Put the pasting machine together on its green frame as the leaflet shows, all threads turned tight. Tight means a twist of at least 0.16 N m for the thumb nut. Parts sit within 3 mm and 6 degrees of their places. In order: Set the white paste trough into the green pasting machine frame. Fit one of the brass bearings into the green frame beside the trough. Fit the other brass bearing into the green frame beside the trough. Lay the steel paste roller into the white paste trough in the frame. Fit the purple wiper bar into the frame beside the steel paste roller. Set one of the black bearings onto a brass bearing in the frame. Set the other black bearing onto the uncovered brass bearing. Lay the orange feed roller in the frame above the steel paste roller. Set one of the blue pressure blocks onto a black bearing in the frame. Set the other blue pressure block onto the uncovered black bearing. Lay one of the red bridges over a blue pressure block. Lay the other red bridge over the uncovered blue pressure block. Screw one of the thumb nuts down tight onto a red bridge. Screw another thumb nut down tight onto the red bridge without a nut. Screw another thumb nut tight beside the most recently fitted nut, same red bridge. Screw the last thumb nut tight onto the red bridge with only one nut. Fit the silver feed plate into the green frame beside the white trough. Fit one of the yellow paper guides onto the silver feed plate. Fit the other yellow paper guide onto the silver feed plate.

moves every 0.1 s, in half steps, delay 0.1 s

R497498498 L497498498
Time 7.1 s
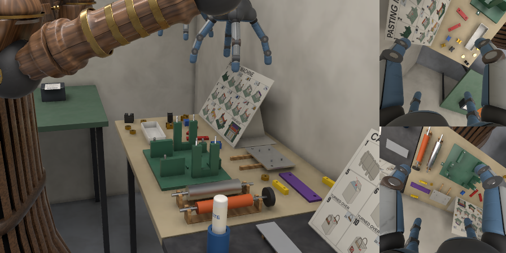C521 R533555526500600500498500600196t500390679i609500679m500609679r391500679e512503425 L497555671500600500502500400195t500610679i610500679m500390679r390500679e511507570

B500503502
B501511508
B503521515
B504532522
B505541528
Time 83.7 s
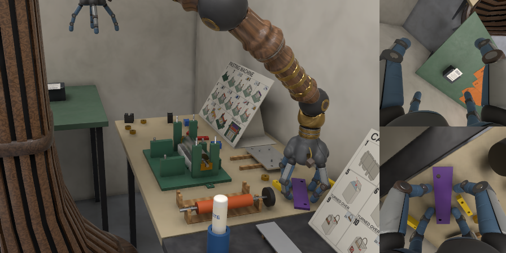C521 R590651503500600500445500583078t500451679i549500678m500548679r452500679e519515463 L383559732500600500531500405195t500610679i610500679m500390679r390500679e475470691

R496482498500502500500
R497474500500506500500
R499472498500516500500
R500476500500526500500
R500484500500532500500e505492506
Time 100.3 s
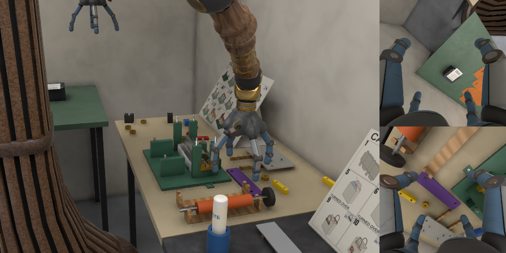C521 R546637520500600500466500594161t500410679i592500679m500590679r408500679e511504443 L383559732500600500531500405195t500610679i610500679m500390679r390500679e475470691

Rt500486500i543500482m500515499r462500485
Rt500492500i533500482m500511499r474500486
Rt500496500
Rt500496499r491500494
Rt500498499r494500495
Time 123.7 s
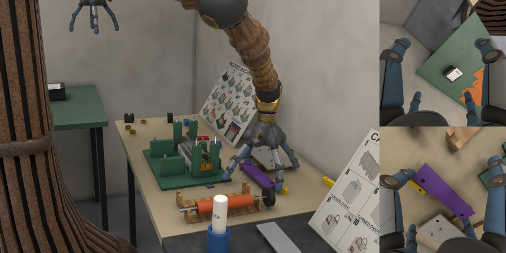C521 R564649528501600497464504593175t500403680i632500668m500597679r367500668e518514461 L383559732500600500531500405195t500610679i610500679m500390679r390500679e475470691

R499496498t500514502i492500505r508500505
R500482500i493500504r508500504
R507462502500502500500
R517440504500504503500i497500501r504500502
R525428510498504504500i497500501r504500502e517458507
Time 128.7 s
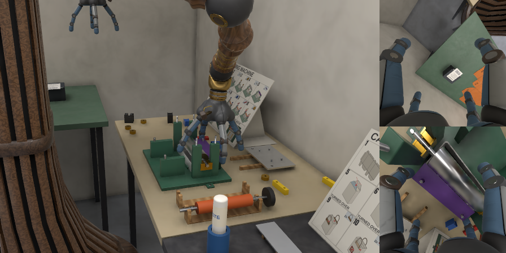C521 R524641556492600495468502595181t500399680i616500677m500600679r384500677e523514472 L383559732500600500531500405195t500610679i610500679m500390679r390500679e475470691

Rt500497500i515500492m500505500r484500491
Rt500498499i520500488r478500487
Rt500498500i520500488m500502500r481500488
Ri516500489m500501500r486500490
Rt500499500i510500493r491500493
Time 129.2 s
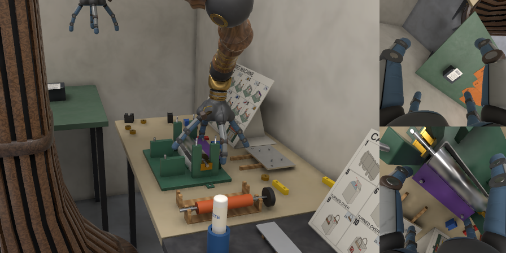C521 R524641556492600495468502595191t500395679i639500664m500605679r362500664e523514473 L383559732500600500531500405195t500610679i610500679m500390679r390500679e475470691

hold
Ri502500498r498500498
R497496497i502500498
R497490497r498500498
R499472498i503500497
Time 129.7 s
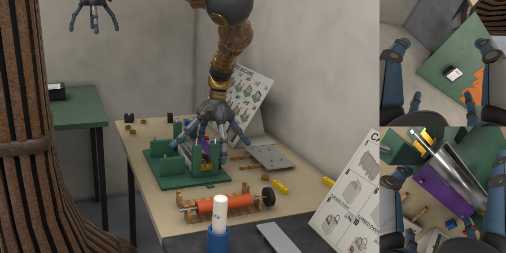C521 R523640556492600495468502595192t500395679i643500660m500606679r357500660e523513472 L383559732500600500531500405195t500610679i610500679m500390679r390500679e475470691

R499452498r496500496
R499428498i504500496e512454489
R499408498e515440490
R497404503r496500496e512442489
R494416505r497500497e510452496
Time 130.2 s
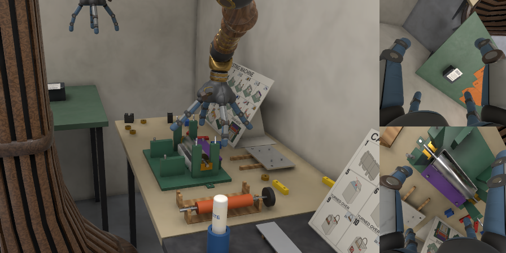C521 R524622557493600495468502595192t500395679i643500660m500606679r357500660e525503469 L383559732500600500531500405195t500610679i610500679m500390679r390500679e475470691

R494444505
R497476503
Rr497500497
hold
hold
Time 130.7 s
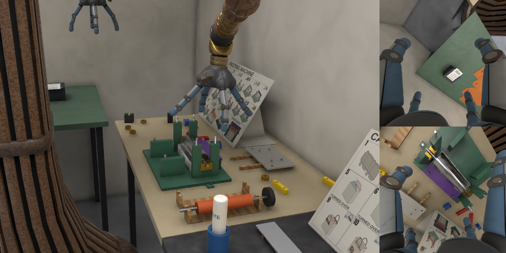C521 R523612558493600495468502595192t500395679i643500660m500606679r358500661e527496468 L383559732500600500531500405195t500610679i610500679m500390679r390500679e475470691

Rr497500497
Rr495500496
Rt500499500i499500501r500500499
Rt500498500i488500509m500502500r511500508
Rt500497500i479500514m500503500r523500514
Rt500497500i474500515m500503500r525500513
Ri478500510r516500506
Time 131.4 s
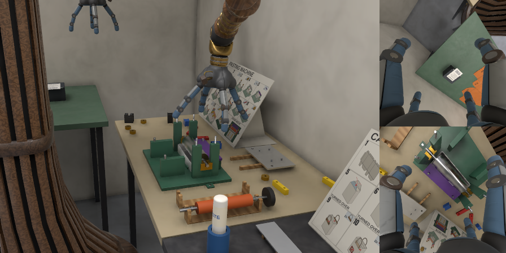C521 R523612558492600495468502595196t500392679i627500671m500609679r379500676e527496468 L383559732500600500531500405195t500610679i610500679m500390679r390500679e475470691

Rr508500501
hold
hold
R490492516500496500500
R482486537502492499500t500503500i497500500m500497500r503500500
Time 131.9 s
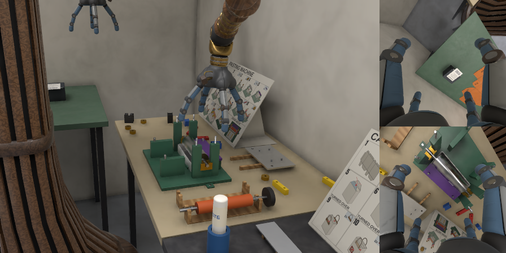C521 R523612558492600495467502594196t500390679i610500679m500610679r390500679e527496468 L383559732500600500531500405195t500610679i610500679m500390679r390500679e475470691

R472486562502488499500t500508500i491500500m500492500r508500500
R464488580502486499500t500511500i488500500m500488500r512500500e522508579
R467490577502488499500t500510500i488500500m500489500r511500500
R472494562502490499500t500507500i489500500m500489500r511500500
R477498547502492499500t500505500i489500500m500489500r511500500
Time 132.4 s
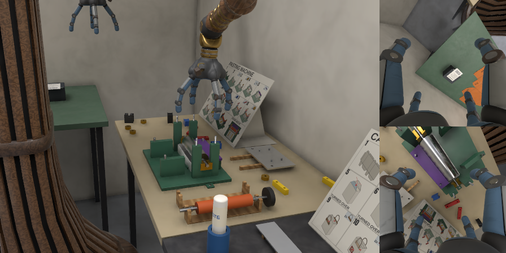C521 R516609577494600495457502590173t500404679i595500679m500596679r404500679e531497483 L383560732500600500531500405195t500610679i610500679m500390679r390500679e475470691

R479502540502494499500t500505500i488500500m500489500r511500500
R474508555502492499500t500506500i488500500m500489500r511500500e506514564
R465516576503488497500t500508500i488500500m500489500r511500500e505520584
R462522587503486497500t500508500i488500500m500489500r511500500e498528595
R460528588502486499500t500509500i488500500m500488500r512500500e492530597
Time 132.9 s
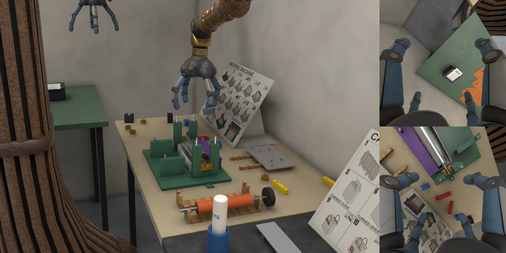C521 R508612594496600495449502586145t500414679i577500679m500578679r421500679e533501501 L383559732500600500531500405195t500610679i610500679m500390679r390500679e475470691

R462530590503486497500t500509500i488500500m500488500r512500500e487532597
R460532588504486499500t500509500i488500500m500488500r512500500e481532594
R461532585504486499500t500509500i488500500m500488500r512500500e477530592
R461530585505486496500t500509500i488500500m500488500r512500500e471528592
R462530587505486496500t500511500i488500500m500488500r512500500e467528590
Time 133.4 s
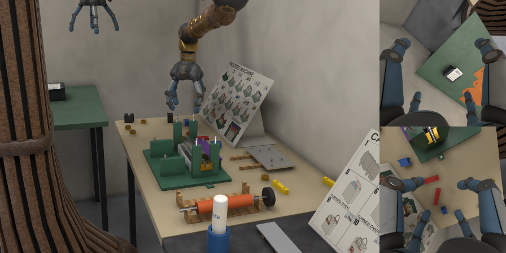C521 R499620617497600496439501579116t500427679i561500679m500562679r438500679e529509528 L383560732500600500531500405195t500610679i610500679m500390679r390500679e475470691

R460532588504486499500t500512500i488500500m500487500r513500500e462528590
R460532588504486499500t500512500i488500500m500487500r513500500e458526588
R462530590504486499500t500513500i488500500m500487500r513500500e452522588
R463530586506486498500t500514500i494500500m500494500r506500500e449522582
R465528579506488498500t500514500i495500500m500495500r506500500e448520575
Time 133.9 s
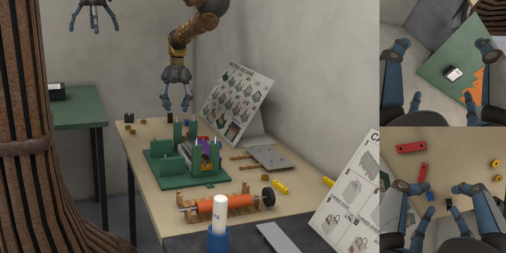C521 R487630646499600498427501569074t500448680i541500679m500541679r458500679e518516554 L383560732500600500531500405195t500610679i610500679m500390679r390500679e476470691

R473522561504490499500t500503499i497500499m500497499r503500499
R482516543503492497500t500504498i492500497m500491497r509500497
R488518526t500504500i499500500m500499500r501500500
R492518518503498500500
R495510510t500504500
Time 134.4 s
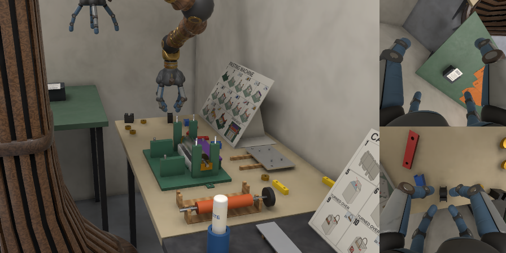C521 R482636659500600499423501563057t500458678i535500678m500535678r465500678e507521569 L383560732500600500531500405195t500610679i610500679m500390679r390500679e476470690

Rt500503499i496500499m500496499r504500499
R499498496502500499500t500501500i501500500m500501500r499500500
Rm500501500
hold
hold
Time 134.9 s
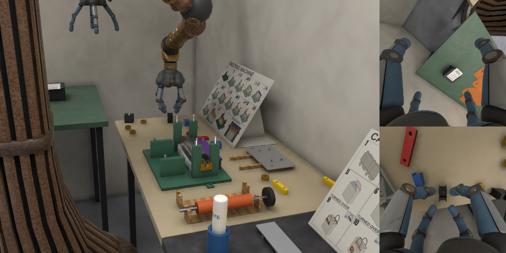C521 R481638661500600500422500563056t500462679i537500679m500537679r463500679e506522570 L383560732500600500531500405195t500610679i610500679m500390679r390500679e476470691

hold
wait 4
R500518497
R500538497t500503500i498500500m500497500r503500500
R497540497t500509500i492500500m500492500r508500500e480520507
R499530498t500512500i488500500m500488500r512500500e484514506
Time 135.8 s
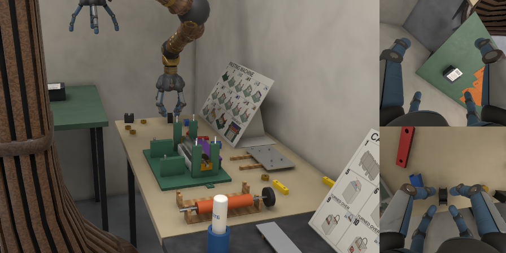C521 R481642660500600500422500563055t500463679i537500679m500537679r463500679e504524570 L383560732500600500531500405195t500610679i610500679m500390679r390500679e476470691

R497516497t500513500i488500500m500488500r512500500e488510505
Rt500513500i488500500m500487500r513500500e494504502
R500498497t500502498i497499498m500497498r503501498
Rt500504495i492497494m499492494r507501494
Rt500507494i487496491m498487491r511502492
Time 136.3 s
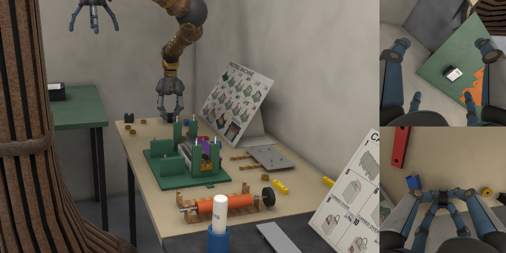C521 R481646660500600500422500563033t500475681i528502681m501527681r474499681e502526571 L383559732500600500531500405195t500610679i610500679m500390679r390500679e476470691

Rt500508495
Rm498489495r511503495
Ri488497495r511504495
Ri488496495m497490495
R499494498
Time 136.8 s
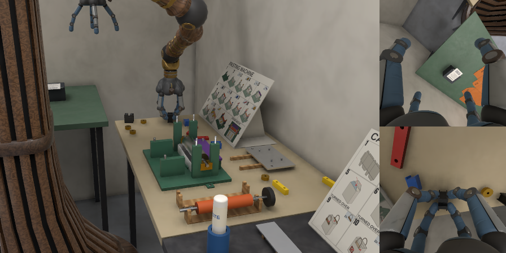C521 R481647660500600500422500563031t500475678i527502678m501525678r474498678e502526571 L383560732500600500531500405195t500610679i610500679m500390679r390500679e476470691

R499482498
R499468493501502502500
R505462472501510502500
R510460451500522500500i488495494m496489495r510505495e541480459
R514460434500530500500i490492495m494490496r508507496e546480446
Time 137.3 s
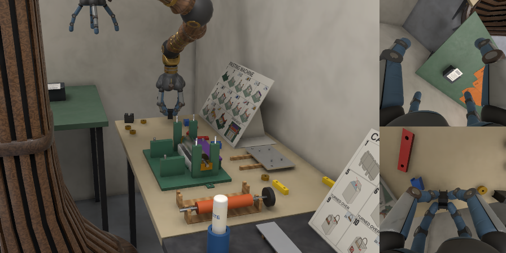C521 R482640657500600501426499567030t500475677i525504678m503524677r476497677e506524567 L383560732500600500531500405195t500610679i610500679m500390679r390500679e476470691

R516462422500534500500e548486434
R517462419498536501500i491490495m493491495r508508496e544490426
R518462420498538501500e539492426
R517462419498538501500e534492427
R515462420498536501500i491489496m492491496r508510496e532490424
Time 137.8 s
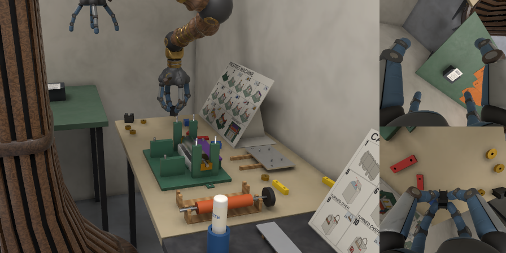C521 R487629636500600501453499588030t500475678i525503677m503524677r476497677e520519547 L383559732500600500531500405195t500610679i610500679m500390679r390500679e476470691

R517462419498536501500e526492424
R517464419498536501500e522492422
R517464419497536500500t501507497m490491495
R518462420497536500500
R518462420498538501500
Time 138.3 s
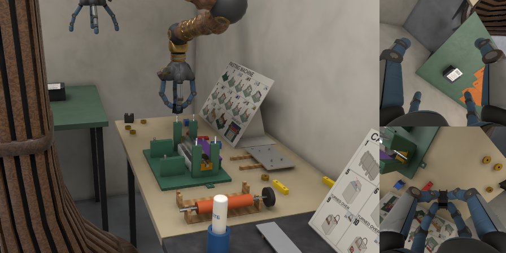C521 R492619614501600501486499599030t500475678i525503677m503524677r476498677e527517523 L383560732500600500531500405195t500610679i610500679m500390679r390500679e475470691

R517462419498538501500e508490415
R517464419498536501500e505486418
R517464419498536501500e501486416
R516464422498536501500
R518466423498536501500
